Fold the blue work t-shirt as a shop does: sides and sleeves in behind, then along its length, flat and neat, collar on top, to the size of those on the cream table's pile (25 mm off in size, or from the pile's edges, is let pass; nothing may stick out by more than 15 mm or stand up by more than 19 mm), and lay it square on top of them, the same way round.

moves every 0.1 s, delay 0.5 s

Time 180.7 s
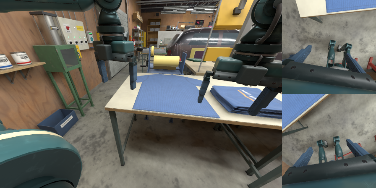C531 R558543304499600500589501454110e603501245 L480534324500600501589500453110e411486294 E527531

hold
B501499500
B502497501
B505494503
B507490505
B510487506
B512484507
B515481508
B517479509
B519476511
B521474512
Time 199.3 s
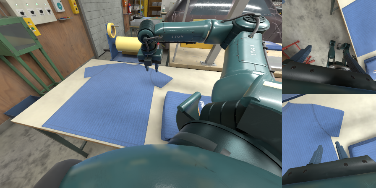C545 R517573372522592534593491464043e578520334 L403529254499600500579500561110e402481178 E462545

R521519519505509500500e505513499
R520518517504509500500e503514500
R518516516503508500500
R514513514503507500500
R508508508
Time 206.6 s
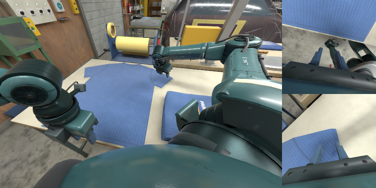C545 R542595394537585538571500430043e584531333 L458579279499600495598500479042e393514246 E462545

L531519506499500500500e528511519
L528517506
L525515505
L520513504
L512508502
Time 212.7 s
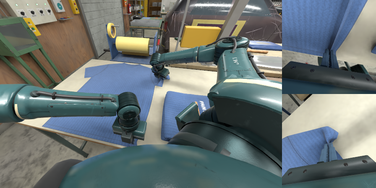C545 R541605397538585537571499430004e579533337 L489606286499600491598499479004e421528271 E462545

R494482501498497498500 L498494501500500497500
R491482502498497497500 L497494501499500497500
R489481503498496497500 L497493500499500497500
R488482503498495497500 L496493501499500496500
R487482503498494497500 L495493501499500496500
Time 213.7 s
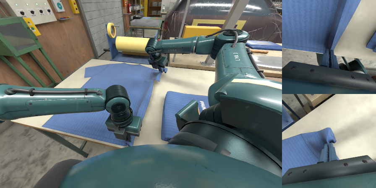C545 R535588399540585535577489437004e575528338 L486600287508599489597490479004e414527267 E462545

R477487506498491496500e480490504 L492495502499500496500
R476488506498490496500e479488503 L491496502499500496500
R475490505499490497500e480491503 L491496501499500496500
R476492505499490497500e481495503 L492497501499500497500
R475493505499490497500 L492497502499500497500
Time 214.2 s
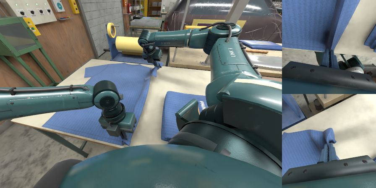C545 R525579401540584537584483448004e567524341 L483597287515598488596483479004e408528264 E462545

R475495505499490497500 L492498502499500496500
R476496505499490497500 L492498502499500496500
R476498505499490497500 L492499502499500497500
R478499505499491497500 L492500502500500497500
R479500505500491497500 L493500501500500497500
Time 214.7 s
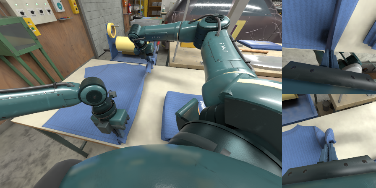C545 R513573404539583541590476464004e556519343 L479594288521597486595476479004e402530260 E462545

R480500505500492497500 L493500501499500497500
R481501504500493498500 L494500501499500497500
R483502503500493498500 L495500501
R485502503500493498500 L496500501500500498500
R488503503500495498500 L496501501499500498500
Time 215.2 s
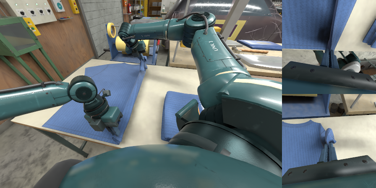C545 R500572406535581546593470481004e546518344 L474593289527595485593470480004e398532256 E462545

R493502502500497499500
hold
R500499500
hold
hold
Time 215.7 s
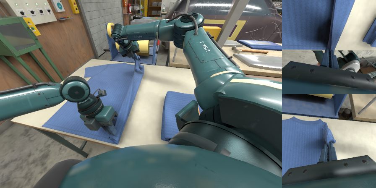C545 R490572408533580551594465494004e538519344 L471593290531594484592466480004e395534254 E462545

hold
hold
hold
hold
hold
hold
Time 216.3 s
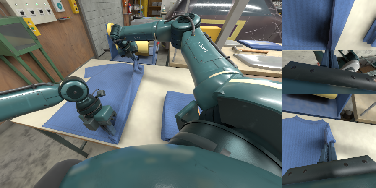C545 R488573409532580551593465497004e536519344 L471594290532593483591465480004e394535253 E462545

hold
R493500501500498499500 L498499500501500498500
R486500502501496498500 L496498500501501497500
R482502502501494497500 L494500501500501497500
R482505504500493497500 L494502501499500497500
R481508505500492497500 L494503501499500497500
R478510505501491496500 L493503501499500496500
R479512504501491496500 L493503501499500496500
R479514504501492496500 L493504502499500496500
R480515505501492496500 L494505502499500496500
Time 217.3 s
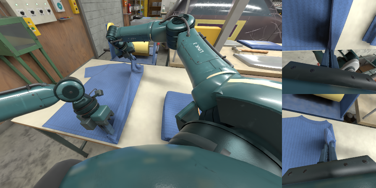C545 R483573410531578554592462502004e532520344 L469593290535592484590462479004e393536252 E462545

R480517505501492496500 L494505501499500496500
R482518504501493497500 L494505501499500496500e497504496
R484519503501493497500 L495505501499500496500
R487520503501494496500 L495506501499500496500
R489519503501495496500 L496506501499500496500
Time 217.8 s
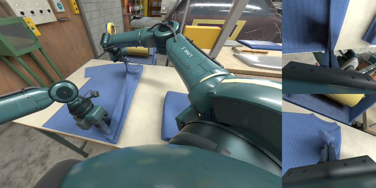C545 R472580412528576559588455516004e522524343 L465595291541589482587455480004e390540249 E462545

R490519502501496497500 L497506501499500496500
R493519502501497497500 L498506500499500497500
R495518501502498497500 L498506500500500497500
R496516501502499497500 L499506500500500497500
R498514500501499498500 L500505500499500497500
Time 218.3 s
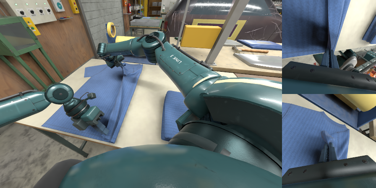C545 R463589414526573563582449526004e513531341 L462598292548586481584449481004e388542246 E462545

R499512500500499498500 L500503500499500498500
R500507500
L500501500500500499500
hold
hold
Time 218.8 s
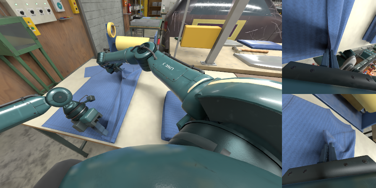C545 R460598415527570566578444527004e506538338 L461601292553583480581444482004e387546244 E462545

R502499501500500500509 L502498500500500500510
R504498502500500500522 L504497499500500500523
R506496502 L505496499
R506495502500500500523 L506496499500500500528
R506495502 L507495499
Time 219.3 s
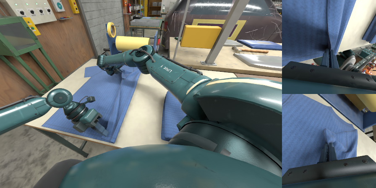C545 R460601415528570566577443528004e504541338 L461601292554582479580443482004e387548244 E462545

R506495502500500500520 L507495498500500500523
R507496503 L507495498
R507496503500501500514 L506495499500500500514
R505496502 L505496499
R504496501500500500500 L504497499
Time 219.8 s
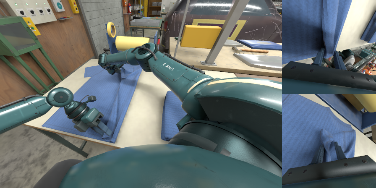C545 R462599416527570566577443528040e507539339 L463600292554582479580443482036e388547245 E462545

hold
L501499500
hold
hold
R500502500499500503500 L499502500501500504500
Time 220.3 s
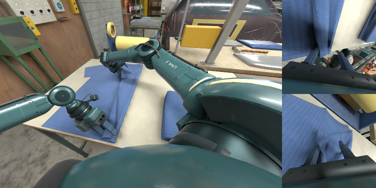C545 R465597417528570566577443528065e510537340 L467597291554582479580443482064e388546246 E462545

R501503500498500507500 L499503501502500508500
R502503501496500510500 L499503501502500510500
R502503501496500511500 L498503501502500511500
R501503501496500512500 L497505501503500513500
R501504500495500513500 L498505502503500514500e510480512
R502505501495499514500 L497505502503500515500
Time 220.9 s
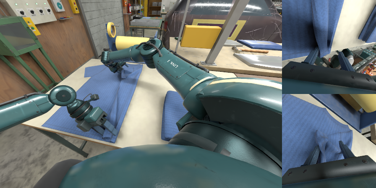C545 R466597417526571566579445528065e511536341 L467597291551584480582446481064e389545247 E462545

R502506501494499515500 L497504502504500516500
R502506500494500516500 L497505501504500516500
R502505500494500516500 L497505502504500517500
R499505499495500515500 L495505502503500515500
R495504499496500513500 L491504503502500513500
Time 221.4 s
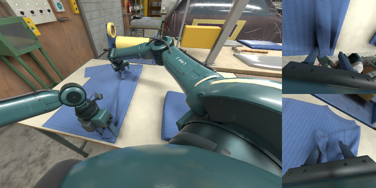C545 R466600417509580560589466532065e521535344 L466600292531594484592466480064e392538252 E462545

R487502496497500507500 L485503504502500507500
R480501493 L480501504501500503500
R476501491 L477501504
R477501491 L477501505
R478500492 L478501505
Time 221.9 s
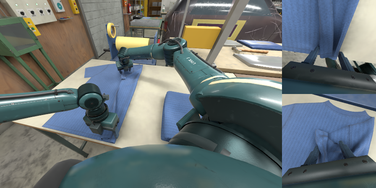C545 R467603417486585551594495534065e533537346 L464603292503600490598495478064e401530259 E462545

R477500492 L478500505
R478500492 L479501504
R479501492 L479501504
R479500492 L480501504e493498492
R481499493 L481500504e494498493
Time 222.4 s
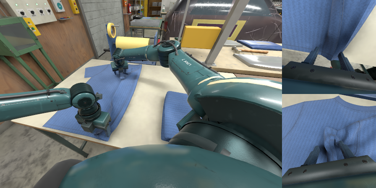C545 R456603413482585550594500534065e528538346 L453604295498600492598500478064e398528256 E462545

R484494493 L484494504e495495493
R487489492 L487489503
R489485492 L490486502500500500500
R490485493 L492485502
R492487494 L493487502
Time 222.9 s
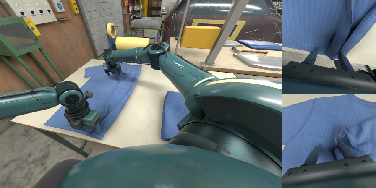C545 R445603409482585550594500534065e518539343 L442604297498600492598500478064e393529251 E462545

R494489495 L494489502
R496493496 L496494501
hold
L500500500
hold
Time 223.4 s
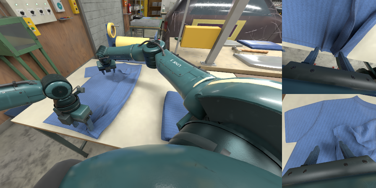C545 R438597405482585550594500534065e513537342 L436598299498600492598500478064e391526248 E462545

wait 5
R502501504500501500492 L503500499500500500496
R505503507500502501485 L506499499500500500492
R507505509500503501500 L509499499
R508506511500504501487 L510498498499500500496
R508506512500504501500 L511498497
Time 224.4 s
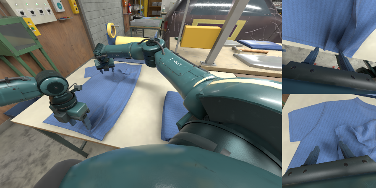C545 R437594404482585550594500534065e512535341 L435595299498600492598500478064e390524247 E462545

R509506512500504501496 L511499497
R508507510500503501500 L510502498
R506507508500502500500 L508505499
R504507505500502500500 L504508499
R502508502 L501511499
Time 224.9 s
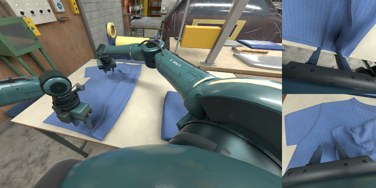C545 R440596408484585550595501530042e512537341 L438595298498600491598500478052e391524248 E462545

R502508501 L500512500
R502507500 L500511500
R501505500 L500509500
R501504500 L500507500
L500504500
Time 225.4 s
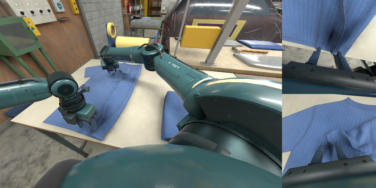C545 R443600412485585551597502525038e512540341 L442596297498600491598500478052e393525250 E462545

hold
hold
hold
hold
R500501501
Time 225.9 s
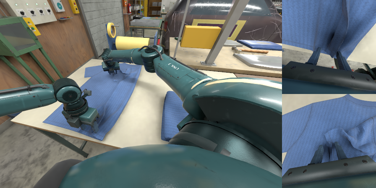C545 R444603413485585551597502524038e512541341 L442602297498600491598500478052e393528251 E462545

hold
R499502501
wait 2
R500501501
R500502501
hold
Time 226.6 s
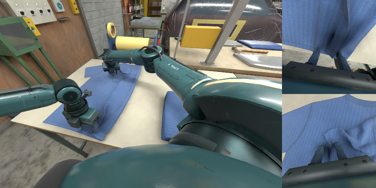C545 R444604413485585551597502524038e512542341 L442602297498600491598500478052e393528251 E462545

R499501500
hold
hold
hold
R501500501500500500496 L501500500500500500493
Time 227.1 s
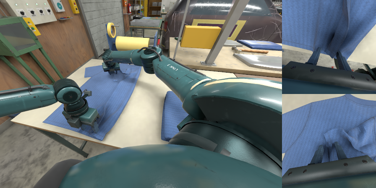C545 R444604413485585551597502524038e511542341 L442602297498600491598500478052e393528251 E462545

R502500501500500500492 L501500500500500500487
R503500501 L501500500
R502500500500500500495 L501500500500500500491
R502500501 L502500499
R503500501500500500495 L502500499500500500493
R503501501 L502500500
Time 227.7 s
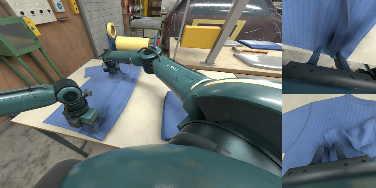C545 R444605414486585551597502524032e511543340 L443602297498600491598500478046e393528251 E462545

R502501501500500500496 L501500500500499500493
R502501500 L501500500e501498501
R503500500500500500496 L501501500500500500493e502495501
R503500501 L502500500e501499501
R502500501500500500494 L502500499500500500494e500500500
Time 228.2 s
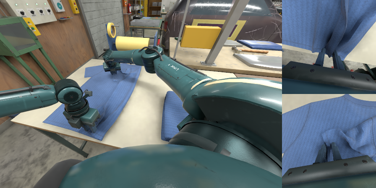C545 R446604414486585551597502524020e512542341 L443602297498600491598500478025e393528251 E462545

R502500501500500500494 L501500499500500500494
R503501501
R503500501 L501500500
R502500500 L501500500
R501500500 L501500500
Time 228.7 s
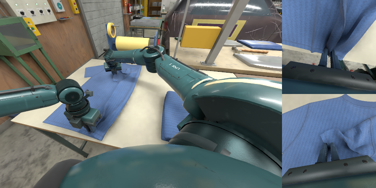C545 R447605414486585551597502524008e513542342 L444602297498600491598500479007e394527252 E462545

hold
hold
R500501500
hold
hold
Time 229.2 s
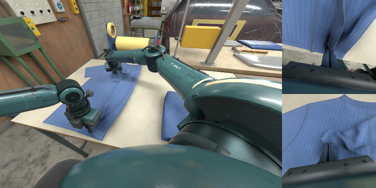C545 R448605414486585551597502524004e515542342 L445602297498600491598500479003e394527252 E462545

R500495500 L500498500
R501490500499501500500 L500496500501500500500
R502486500 L501494500
R503484500 L501493500
R504483499500501500500 L502493500
R505483499500502500500 L502492499
R506482498500502500500 L503492499
R508481498500503500500 L504492499
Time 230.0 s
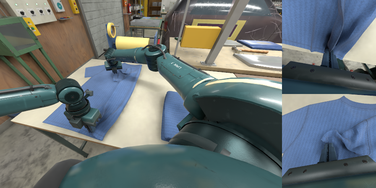C545 R448602414486585551597502524003e515541342 L445601297498600492598500479003e394527252 E462545

R511480498500504500500 L506492499
R513481497500504500500 L506492499
R516480497500504500500 L507492498
R517480496500505500500 L508492498
R519480496500506500500 L509492498
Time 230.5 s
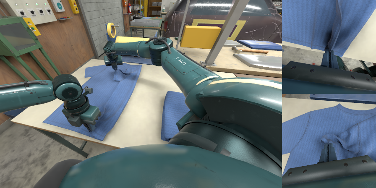C545 R451593414487585551598502521003e519536343 L446597296498600492598500479003e394525251 E462545

R522481496500507500500 L510492498
R525482495500508500500 L512492497
R527483494499509499500 L513493497
R529484493499509499500 L514494497
R531485493500509500500 L515494497
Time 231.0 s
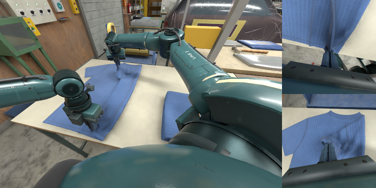C545 R459582412491585552599502513003e527529345 L450593295498600492598500479003e395522252 E462545

R533487493500510500500 L516495496
R534489493500511500500 L516496496
R535491492500511499500 L517497496e510495507
R537493492499512499500 L518498496e510495507
R537495492499512500500 L518499495e511498508
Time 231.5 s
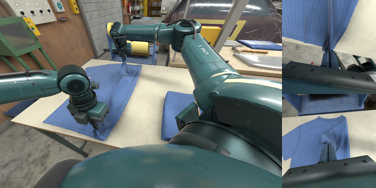C545 R473573409500585553600502498003e538523345 L457589294498600492598500479003e398520255 E462545

R537498492500511500500 L518500496e510498507
R537501492500511499500 L518501496
R537502492499512499500 L518502496
R535504492499512500500 L517503496
R534507492500511500500 L516504496
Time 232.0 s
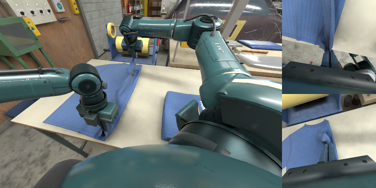C545 R492568405511585552597501477003e552520344 L466587292498600492598500479003e403518258 E462545

R533509493500510499500e521503493 L516505496
R531511493500510499500 L515506497
R529512493500510500500 L514506497
R528515494499509500500 L514507497
R525515495499508500500 L512507497
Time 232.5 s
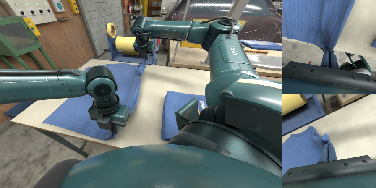C545 R511568400521585548591501458003e566522341 L475588289498600492598500479003e410518262 E462545

R523517495500507499500 L511508497
R521518495500506499500 L510509497
R518518496500506500500 L509509498
R516518496500505500500 L508508498
R513518497500504500500 L507508498
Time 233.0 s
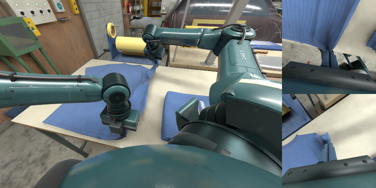C545 R527575397530585543582501443003e576525337 L483592288498600492598500479003e416519266 E462545

R510518497500503500500 L505508499
R509518498500503500500 L504508499
R508517499500503500500 L503508500
R506517499 L503508500
R504517499 L502507500
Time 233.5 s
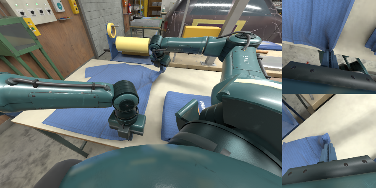C545 R537585395535585540575500434003e582530334 L488596286498600492598500479003e420522269 E462545

R503515499500501500500 L502507499
R502513499 L501506499
R500511500 L500505500
R500507500 L500503500
R500503500
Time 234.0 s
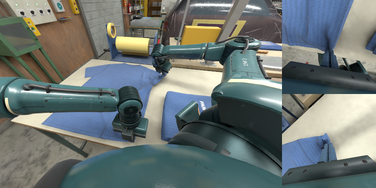C545 R541594394536585538572500431003e584533333 L490601286498600491598500479003e422524270 E462545

hold
hold
hold
hold
hold
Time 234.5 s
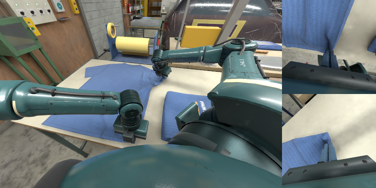C545 R542600393537585538572500430003e584534334 L490603286498600492598500479003e423526271 E462545

hold
hold
hold
L505501497499500495500
L510502493497501490500
L512502492496501489500
L511502493496500490500e490510497
L507501495498500493500
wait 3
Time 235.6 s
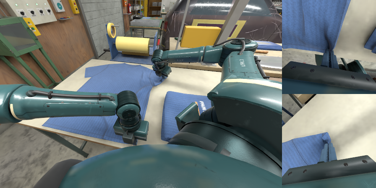C545 R542600393537585538572500430003e584534334 L493604284507599489597491478003e420528270 E462545

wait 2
R498494500499500499500 L499499500499500499500
R495488501 L498496500
R493485502498500498500 L497495501499500498500
R493484502498499498500e492491504 L496494501500500498500
R492483502498498498500 L496494501500500498500
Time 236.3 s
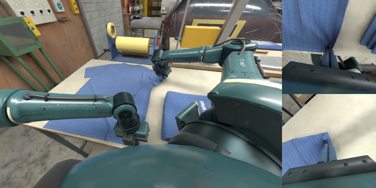C545 R542600393537585538572500430003e584534334 L495604282515598486596483479003e418531270 E462545

R491481502498497498500 L496493501500500498500
R491481502498497497500 L495493501499500498500
R489480502498496497500 L494493502499500498500
R487480503497495497500 L494492502499500497500
R485480503497493497500 L494492502499500497500
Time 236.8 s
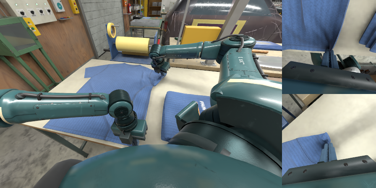C545 R539593394539585536572496431003e581532335 L493601283517597485596480479003e415531268 E462545

R483481504498492497500 L493493501499500497500
R480481504498491497500 L492493502500500497500
R477482505498490496500 L490493502500500497500
R475483506498490496500 L489494503499500497500
R473486506498488496500 L488495503499500497500
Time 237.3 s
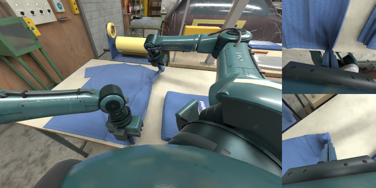C545 R533583395540585535577489437003e576528337 L491597284522596484595475479003e411531266 E462545

R470488507498487496500 L487495503499500497500
R469490507498486496500 L487496503499500497500
R467492507498486495500e474489503 L487497503499500496500
R467496507499485495500e474492503 L487498503499500496500
R466498507499485496500 L486499503499500497500
